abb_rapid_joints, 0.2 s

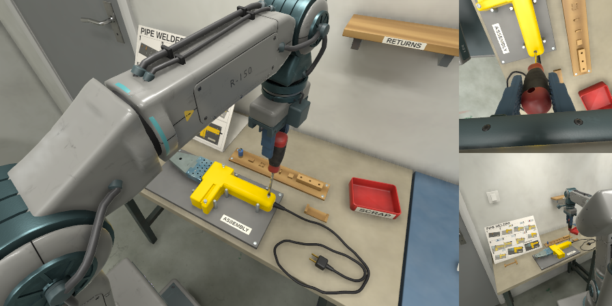R joints 22 7 21 79 -3 94 88, 489 -28 222, 0 0 -100, 100 2 0, 33. Torso joints 253. Camera 192 -193 567, 49 46 -74, 67 -74 -3
MoveAbsJ [21.9,7.4,21.0,79.1,-2.8,94.0,87.5], vmax, fine, tool0;
g_MoveTo 32.8;
Set_torso [252.8];

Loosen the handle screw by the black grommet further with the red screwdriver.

MoveAbsJ [22.3,7.5,21.4,79.4,-2.7,93.9,81.3], vmax, fine, tool0;
g_MoveTo 23.7;
